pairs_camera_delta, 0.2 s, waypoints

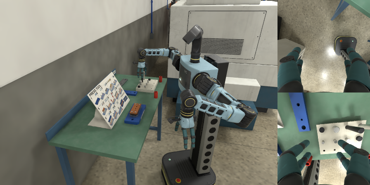R 31 -167 1823, 2 88 47, 35 -45 82, 70, tips 19 -43 131, 19 43 131, -19 43 131, -19 -43 131. L 228 222 965, 3 88 47, -17 -46 87, 112, tips 19 66 131, 19 -66 131, -19 -66 131, -19 66 131. Base. Camera 1738, -3 -88 -47

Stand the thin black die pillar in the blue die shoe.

R: position x=+8 y=-32 z=+44 rotation rx=+0.7 ry=+11.2 rz=+5.6 grip=+1 thumb thumb_x=+0 thumb_y=+0 thumb_z=+0 index index_x=+0 index_y=+0 index_z=+0 middle middle_x=+0 middle_y=+0 middle_z=+0 ring ring_x=+0 ring_y=-1 ring_z=+0 | L: position x=+0 y=+0 z=+0 rotation rx=-0.1 ry=+0.0 rz=+0.0 | base forward=-1 left=+0 turn_left=+0.0
